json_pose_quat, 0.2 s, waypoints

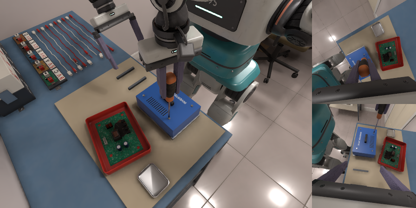R 351 -170 172, 0 50 -87, 100 0 0, 127. L 393 84 230, 0 0 -100, 94 -34 0, 29. Base. Camera 615 302 614, -35 -45 -82, -74 67 -5
{"right": {"position": [0.351, -0.170, 0.172], "rotation": [0.183, -0.683, -0.683, -0.183], "gripper": 0.127}, "left": {"position": [0.393, 0.084, 0.230], "rotation": [0.001, -0.819, -0.574, -0.002], "gripper": 0.029}, "base": [0.000, 0.000, 0.000]}

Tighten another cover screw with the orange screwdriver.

{"left": {"position": [0.393, 0.085, 0.230], "rotation": [0.001, -0.818, -0.575, -0.002], "gripper": 0.000}}
